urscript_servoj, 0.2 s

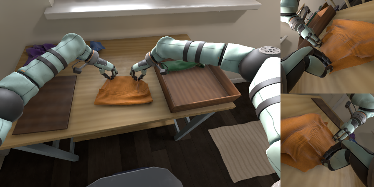R joints 86 52 -83 79 130 -49 -35, 590 -100 11, 0 3 -100, 21 98 3, 1, tips 14 35 102, 17 47 104, 3 50 104. L joints 80 29 -55 52 126 -82 -44, 616 36 10, 0 -3 -100, 10 99 -3, 0, tips 14 -35 102, 18 -47 103, 3 -48 103. Torso joints 154. Base. Camera 198 -16 491, 53 -14 -84, -18 -98 5
servoj([1.5028, 0.8989, -1.4412, 1.3808, 2.2645, -0.8574, -0.6143]) # right
rq_move(252) # right
set_thumb([0.014, 0.035, 0.102]) # right
set_index([0.017, 0.047, 0.104]) # right
set_middle([0.003, 0.050, 0.104]) # right
servoj([1.3900, 0.4980, -0.9537, 0.9069, 2.1933, -1.4378, -0.7738]) # left
rq_move(255) # left
set_thumb([0.014, -0.035, 0.102]) # left
set_index([0.018, -0.047, 0.103]) # left
set_middle([0.003, -0.048, 0.103]) # left
set_torso([0.154])
set_base([0.000, 0.000, 0.0000])

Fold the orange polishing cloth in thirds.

servoj([1.4991, 0.8950, -1.4410, 1.3743, 2.2663, -0.8590, -0.6185]) # right
rq_move(255) # right
set_thumb([0.014, 0.039, 0.101]) # right
set_index([0.017, 0.044, 0.103]) # right
set_middle([0.003, 0.048, 0.104]) # right
servoj([1.3915, 0.4938, -0.9540, 0.8963, 2.1935, -1.4421, -0.7781]) # left
set_thumb([0.014, -0.039, 0.101]) # left
set_index([0.018, -0.044, 0.102]) # left
set_base([0.000, 0.000, 0.0003])
